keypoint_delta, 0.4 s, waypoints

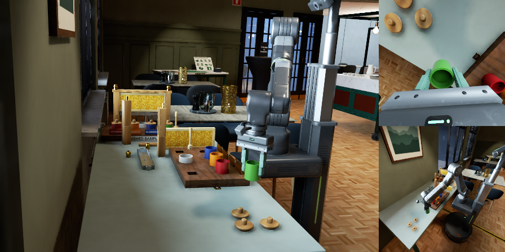R 226 398 1179, 0 100 0, -78 0 63, 52. Base. Camera 503, 1 22 98, 100 -4 0

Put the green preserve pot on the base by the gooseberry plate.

R458475636484500498518499504 B500500500
